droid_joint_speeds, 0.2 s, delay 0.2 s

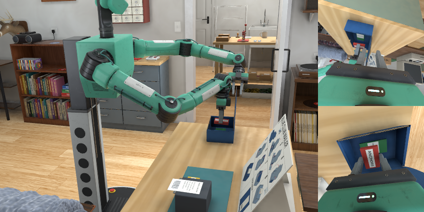R joints 61 8 -61 73 55 -102 57, 658 -7 927, -1 0 -100, 6 100 0, 49. L joints 85 35 -95 61 132 -69 -77, 739 182 1014, -6 -67 -74, 100 -5 -3, 30. Torso joints 699. Base. Camera 686 -1646 1563, -20 92 -32, 98 20 -4

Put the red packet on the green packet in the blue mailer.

[0.00, -0.01, 0.00, -0.02, 0.00, 0.00, 0.00, 0.70, -0.01, 0.00, 0.00, -0.01, 0.01, -0.01, -0.02, 0.73, 0.000, 0.000, 0.000, 0.00]
